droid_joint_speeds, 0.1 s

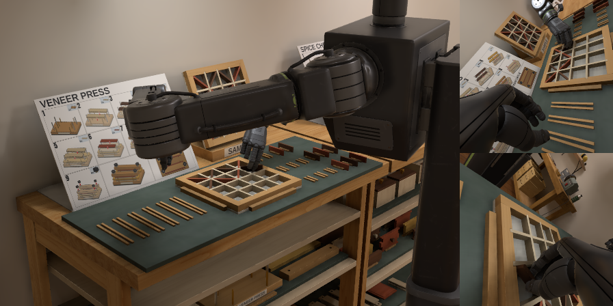R joints 56 54 -79 78 119 -67 -117, 480 -243 45, 19 17 -97, -49 87 6, 2, tips 11 31 105, 17 46 104, 4 46 104, -8 33 56, -18 33 51. L joints 77 48 -89 103 83 -47 -7, 519 109 164, 0 0 -100, -49 87 0, 13, tips 13 -27 105, 20 -52 106, 5 -52 105, -8 -34 56, -18 -33 50. Torso joints 832. Base. Camera -320 1216 705, 48 -80 -35, -86 -51 0

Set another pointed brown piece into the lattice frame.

[0.03, -0.14, -0.05, -0.18, -0.04, -0.12, 0.09, 1.00, 0.000, 0.000, 0.000, 0.000, 0.000, 0.000, 0.000, 0.000, 0.000, 0.000, 0.000, 0.000, 0.000, 0.000, 0.000, 0.00, 0.00, 0.00, 0.00, 0.00, 0.00, 0.00, 0.84, 0.000, 0.000, 0.000, 0.000, 0.000, 0.000, 0.000, 0.000, 0.000, 0.000, 0.000, 0.000, 0.000, 0.000, 0.000, 0.000, 0.000, 0.000, 0.00]
